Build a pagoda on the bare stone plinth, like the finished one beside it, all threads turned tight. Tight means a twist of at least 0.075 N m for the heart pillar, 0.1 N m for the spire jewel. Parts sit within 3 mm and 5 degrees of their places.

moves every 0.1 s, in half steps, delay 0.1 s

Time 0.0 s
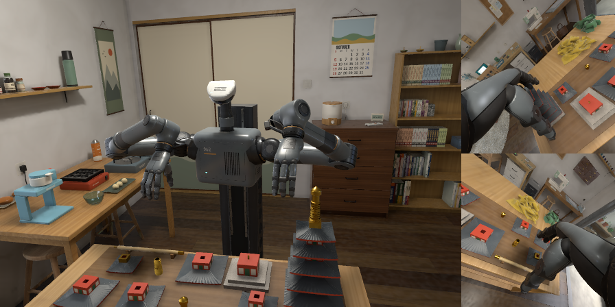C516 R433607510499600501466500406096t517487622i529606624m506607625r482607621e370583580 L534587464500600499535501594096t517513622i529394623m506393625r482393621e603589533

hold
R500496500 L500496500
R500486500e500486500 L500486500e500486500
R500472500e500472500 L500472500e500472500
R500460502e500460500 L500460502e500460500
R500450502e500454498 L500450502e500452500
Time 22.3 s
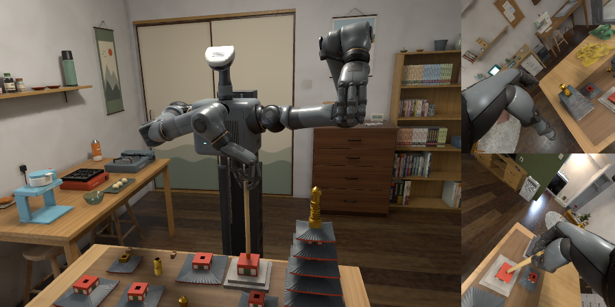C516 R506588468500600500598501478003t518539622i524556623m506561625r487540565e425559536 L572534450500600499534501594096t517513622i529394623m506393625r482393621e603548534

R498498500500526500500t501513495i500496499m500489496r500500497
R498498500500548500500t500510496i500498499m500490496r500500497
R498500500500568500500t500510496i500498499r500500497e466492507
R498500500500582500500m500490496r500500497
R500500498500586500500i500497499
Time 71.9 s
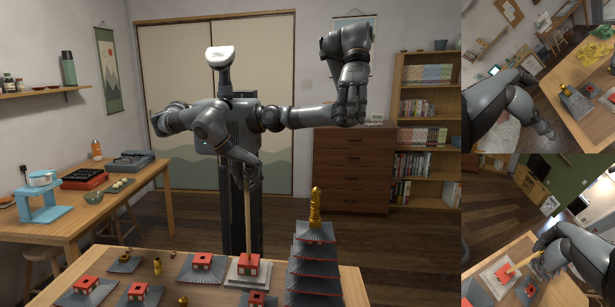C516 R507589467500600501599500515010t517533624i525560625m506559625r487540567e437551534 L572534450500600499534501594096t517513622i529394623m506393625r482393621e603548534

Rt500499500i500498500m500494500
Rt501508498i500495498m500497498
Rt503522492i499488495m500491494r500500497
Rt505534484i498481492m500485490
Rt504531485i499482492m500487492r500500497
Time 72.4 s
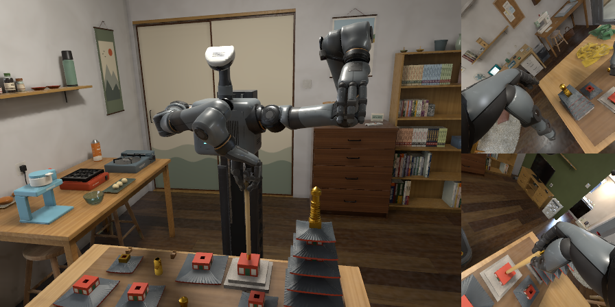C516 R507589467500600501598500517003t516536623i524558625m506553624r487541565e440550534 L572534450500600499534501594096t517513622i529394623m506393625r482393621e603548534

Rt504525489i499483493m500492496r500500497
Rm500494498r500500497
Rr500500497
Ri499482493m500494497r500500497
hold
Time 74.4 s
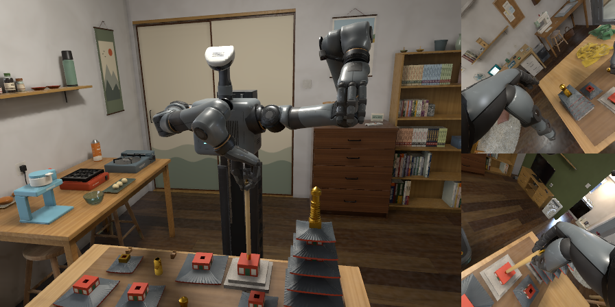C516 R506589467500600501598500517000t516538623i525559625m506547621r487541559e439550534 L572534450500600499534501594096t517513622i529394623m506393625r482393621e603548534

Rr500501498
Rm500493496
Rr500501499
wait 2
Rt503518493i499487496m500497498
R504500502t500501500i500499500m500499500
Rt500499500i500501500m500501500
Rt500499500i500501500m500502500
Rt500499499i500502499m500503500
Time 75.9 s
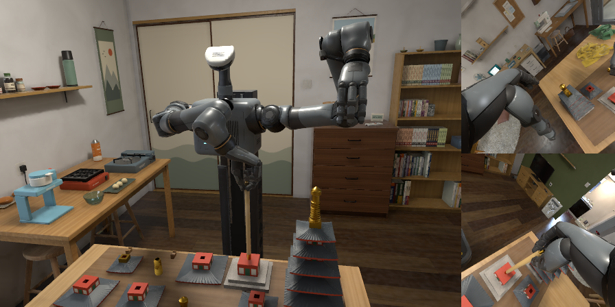C516 R507589467500600501599500516000t516536623i525559625m506548622r487540565e439550534 L572534450500600499534501594096t517513622i529394623m506393625r482393621e603548534

Ri498478491m500490494r500500497
Rt507535481m500491494r500500497
hold
Rt507535482r500501497
hold
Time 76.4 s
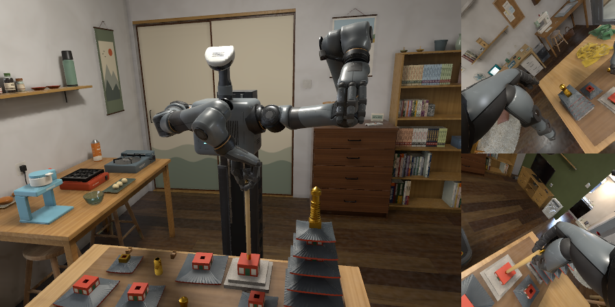C516 R506589467500600501598500517000t515538623i525559625m506544621r487540559e439550534 L572534450500600499534501594096t517513622i529394623m506393625r482393621e603548534

hold
Ri498477490r500501499
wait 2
Rt503519493i499488496m500495497
R502500504498500500500t500501500i500499500m500499500
Rt500499500i500501500m500501500e492494498
Rt500499500i500502500m500502500
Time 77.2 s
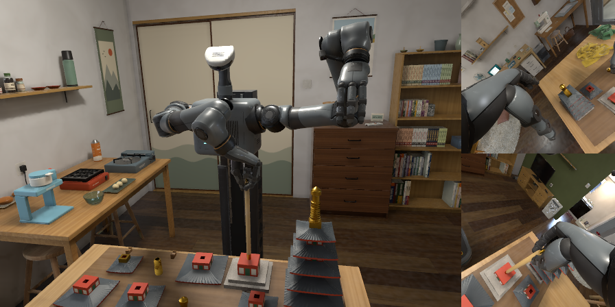C516 R507589467500600501598500517000t516537623i525560626m506544621r487542557e439550534 L572534450500600499534501594096t517513622i529394623m506393625r482393621e603548534

Rt500499499i500502500m500503500
R500500504500498500500t501501500i500495499m500506504r500498510
R500500504500502500500t502515495i499488496m500500501r500498509
R502500504500506500500t504528488i498481493m500493496r500500504
R500500502500502500500t506536481i498478490m500487491r500500497
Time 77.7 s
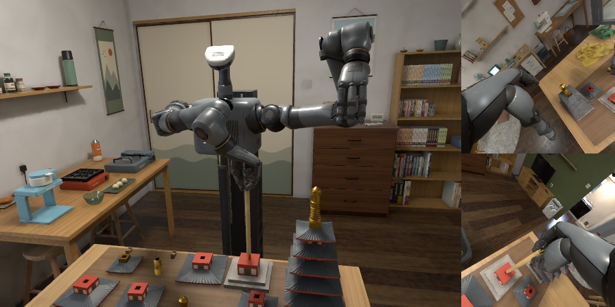C516 R507589467500600501599500517001t516536623i525560626m506547622r487540564e438550534 L572534450500600499534501594096t517513622i529394623m506393625r482393621e603548534

R500500502500496500500t506535482r500500497
Rm500489493r500500497
Rm500490494r500500497
Ri498478490
Rr500501497
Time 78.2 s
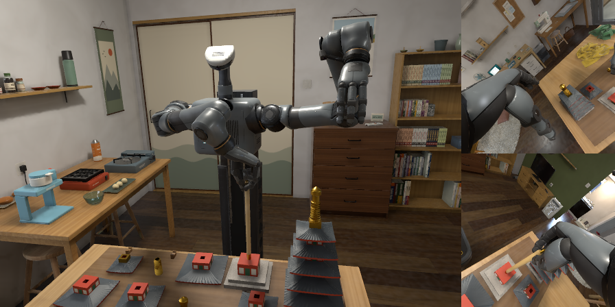C516 R506589467500600501598500517000t516538622i525560625m506545621r487540560e438550534 L572534450500600499534501594096t517513622i529394623m506393625r482393621e603548534

hold
hold
Rt507534482i498477490m500489493r500501499
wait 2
R502498502t503519493i499488496m500495497
R504498502t499500500i500499500m500501500
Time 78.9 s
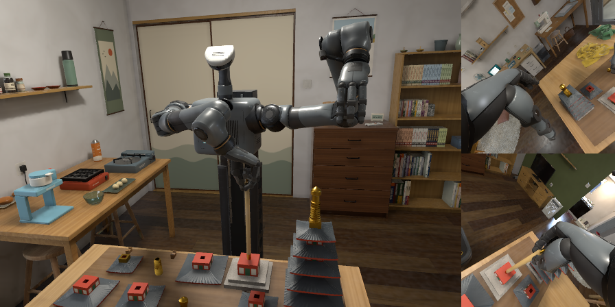C516 R506589467500600501598500517000t516538623i525560625m506544621r487542557e438550534 L572534450500600499534501594096t517513622i529394623m506393625r482393621e603548534

Rt500499500i500501500
Rt500499500i500501500m500502500
Rt500499499i500502499m500503500
R502498502500498500500t501500501i500496499m500506504r500498510
R502498502500502500500t502514496i499489497m500499501r500498509
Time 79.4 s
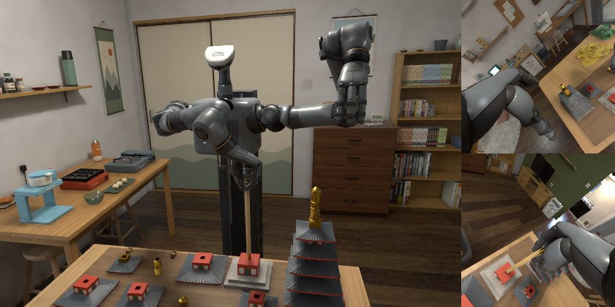C516 R507589467500600501598500517003t516535623i525562625m506546621r487542557e439550534 L572534450500600499534501594096t517513622i529394623m506393625r482393621e603548534

R502500504500506500500t504528489i499482494m500492496r500500504
R500500504500502500500t506537481i498480492m500486491r500500497
R500498504500496500500i498480491r500500497
Ri498478491m500489493r500500497
Rr500500497
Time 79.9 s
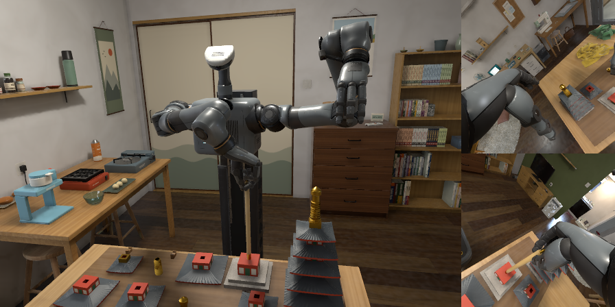C516 R506589467500600501599500517000t516538623i525560625m506544621r487540562e438550534 L572534450500600499534501594096t517513622i529394623m506393625r482393621e603548534

Rm500489493
R502500502t507535481i498477490r500501497
hold
hold
Rm500489493r500501499
hold
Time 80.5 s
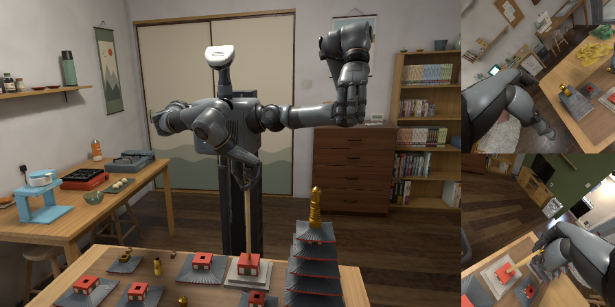C516 R507589467500600501598500517000t516538623i525560625m506544621r487541557e439550534 L572534450500600499534501594096t517513622i529394623m506393625r482393621e603548534

hold
R502500502500498500500t503519493i499488496m500494497
Rt499500500i500499500m500500499
Rt500499500i500501500m500501500
R502500502500502500500t500499500i500502500m500502500
R502500504500508500500t500499499m500503500
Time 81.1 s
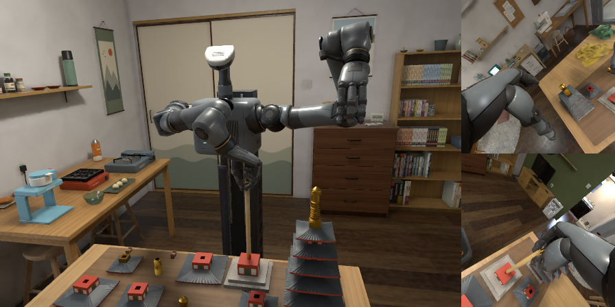C516 R507589467500600501598500518001t516535623i525561626m506544621r486542557e439550534 L572534450500600499534501594096t517513622i529394623m506393625r482393621e603548534

R502498506500516500500t500499499i500502499m500504500
R502498506500520500500t500493500i501507500m500516502r500499504
R500500504500518500500t501491500i501506500m500520503r500498506
R500500504500510500500t501493500i500502499m500523503r500498506
Rt501499500i500499499m500513502r500499505
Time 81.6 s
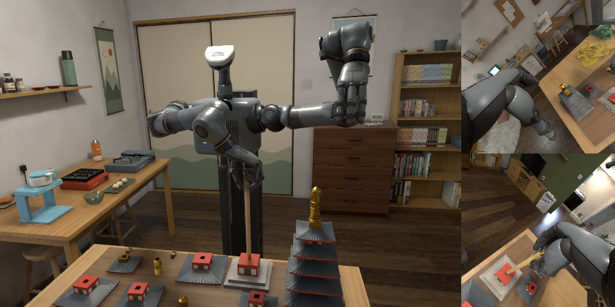C516 R507589468500600501600500505021t516527623i525568625m506562623r487541561e433551534 L572534450500600499534501594096t517513622i529394623m506393625r482393621e603548534

Rm500502501r500500504
Rm500496501
Ri500499500m500495500
hold
hold
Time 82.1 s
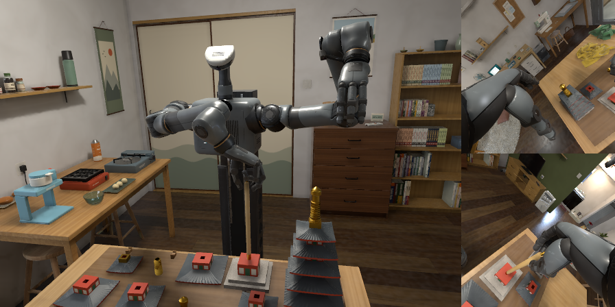C516 R507589468500600501600500504022t517528623i525566624m506566625r487540566e433551534 L572534450500600499534501594096t517513622i529394623m506393625r482393621e603548534

R498500498500506500500t500503500i500496500m500495500
R496500498500508500500
R496500498500502500500t500503500i500496500m500495500
R498500500500494500500t500503500i500496500m500495500
Rt500503500i500496500m500495500
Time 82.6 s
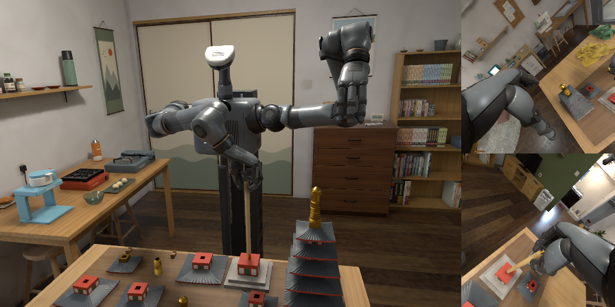C516 R506589467500600501600500501015t517531623i525562624m506561625r487540566e432551534 L572534450500600499534501594096t517513622i529394623m506393625r482393621e603548534

Rt500503500i500496500m500495500
Rt500503500i500501500m500501499
Rt500503500i500501500
Rt501511497i499493498m500492497r500500499
Rt503523490i499485495m500484494r500500497
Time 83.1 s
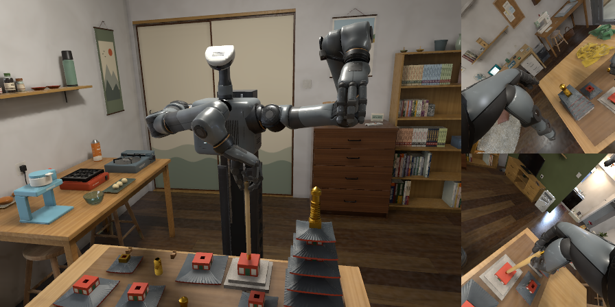C516 R506589467500600501600500503008t517535623i525560625m506559624r487540566e432551534 L572534450500600499534501594096t517513622i529394623m506393625r482393621e603548534

Rt503525489i499485494m500483493
Rt503522490i499488495m500486493r500500497
Rm500487493r500500497
Rr500500497
R498500500500506500500r500500497
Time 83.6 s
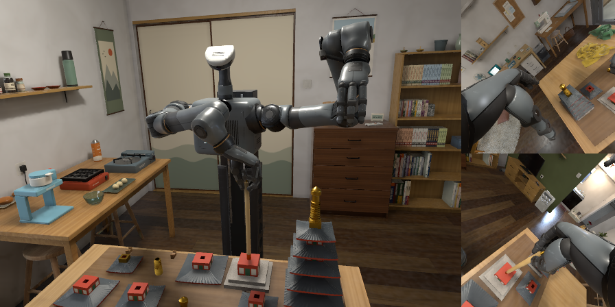C516 R507589467500600501600500503004t517536622i524556624m506556624r487540561e432551534 L572534450500600499534501594096t517513622i529394623m506393625r482393621e603548534

R498502500500528500500e464496505
R498504502500552500500r500501497
R498504502500564500500t502524489i499488495m500487493
R498504502500564500500t503528487i499486494m500485492
R500504502500566502500t504530485i499484493m500483491r500501499
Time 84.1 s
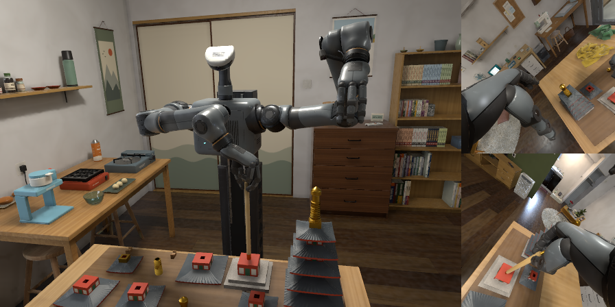C516 R507589468500600501594500466003t517536622i524556624m506556624r487541557e423550536 L572534450500600499534501594096t517513622i529394623m506393625r482393621e603548534

R500504500500562502500t504532484m500482490
R498504500500538500500r500501499e488480506
R498504500
R498504500502502500500
hold
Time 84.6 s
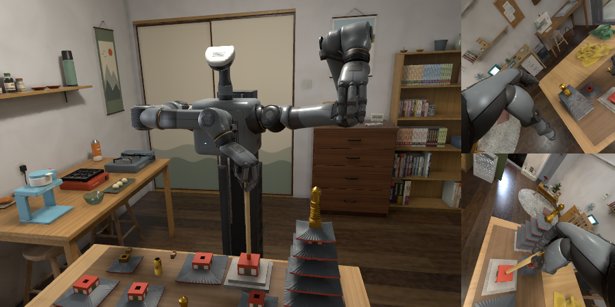C516 R507589468501600500577499436003t517537622i524556624m506556624r486542556e417545538 L572534450500600499534501594096t517513622i529394623m506393625r482393621e603548534

R498504500502504502500
R498504500502524502500
R500504500502544502500
R498504500502554500500
R498504500500554500500
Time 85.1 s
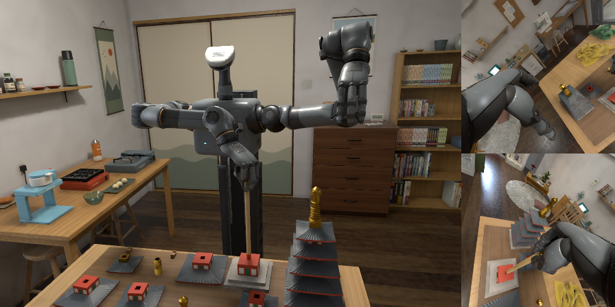C516 R507589468500600501561500421003t517537622i524556624m506556624r486543556e417543538 L572534450500600499534501594096t517513622i529394623m506393625r482393621e603548534

R498504500500534502500
hold
R498504500
hold
R498504500502504500500
R498504500502524500500
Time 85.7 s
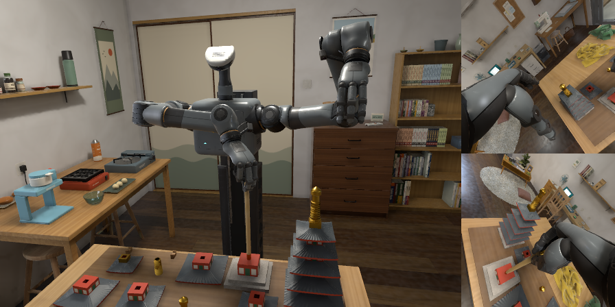C516 R507589468500600500544500410003t517537622i524556624m506556624r486543556e419541538 L572534450500600499534501594096t517513622i529394623m506393625r482393621e603548534

R498504500502544502500e524484497
R498504500502554502500
R498504500502554502500
R498504500500534500500
hold
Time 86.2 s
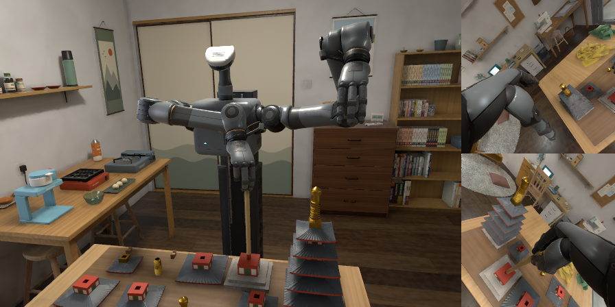C516 R507589468500600500509500400003t517537622i524556624m506556624r486543556e425539537 L572534450500600499534501594096t517513622i529394623m506393625r482393621e603548534

R498504500502502500500
hold
R498504500
R498504500502504502500
R498504500502524502500
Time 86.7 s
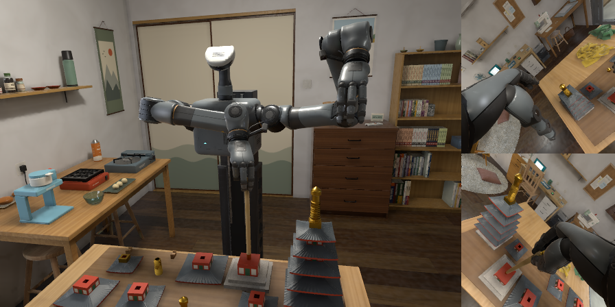C516 R507589468501600500503500400003t517537622i524556624m506556624r486543556e426538536 L572534450500600499534501594096t517513622i529394623m506393625r482393621e603548534

R498504500502544500500
R498504498502554500500
R498504500502554500500e550494498
R498504500500534502500
R496504500500512502500
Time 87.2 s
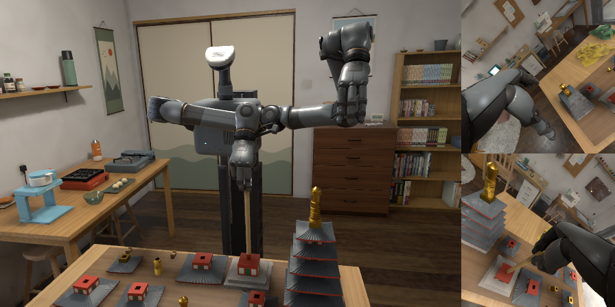C516 R507589467501600500472501404003t517536622i524556624m506556624r486543556e435537536 L572534450500600499534501594096t517513622i529394623m506393625r482393621e603548534

hold
R496504500502502500500
hold
hold
R496502500t504524490i499488495m500486493
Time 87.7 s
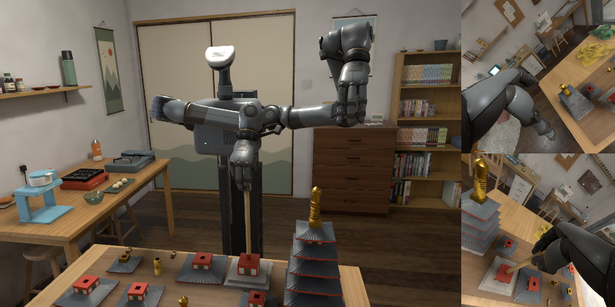C516 R508589467500600500462500407003t516536622i524555624m506556624r486543556e437537536 L572534450500600499534501594096t517513622i529394623m506393625r482393621e603548534

R496498500t501509498i500496499m500495498
Rt500499500i500501500m500501500
Rt500499500i500501500
Rt500499500i500502500m500502500
R498500502502494500500t500499500i500502500m500503500
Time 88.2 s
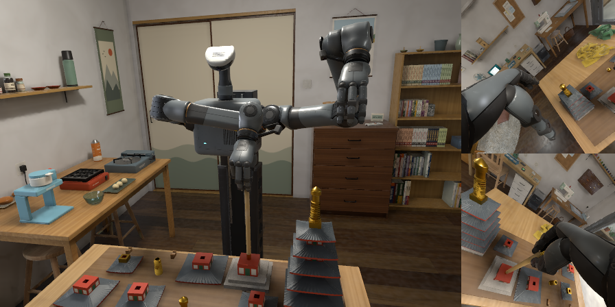C516 R507589467500600500462500407008t516533623i524558624m506557625r486543556e437537536 L572534450500600499534501594096t517513622i529394623m506393625r482393621e603548534

R498500502500476500500t500495500i501505500m500507500r500499502
R498500500500454500500t500494500i501507500m500507500r500499505
R498500502500428500500t501496500r500498507
R498498502502408498500r500498506e426510509
R498498502502400498500r500499505
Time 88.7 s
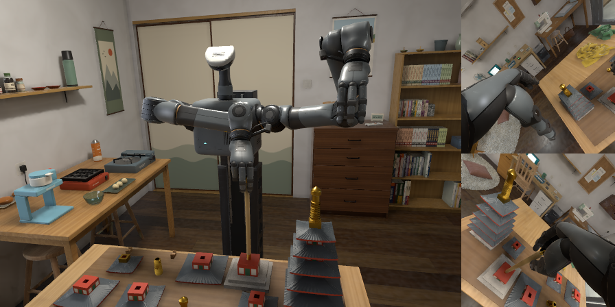C516 R507589468499600501503501400021t517528623i525565624m506565625r487540562e428538536 L572534450500600499534501594096t517513622i529394623m506393625r482393621e603548534

R498498502500400498500
R500500500500402498500
R500498498500404498500r500500501
R500498500500406498500
R500500500500408498500t500499500m500499500
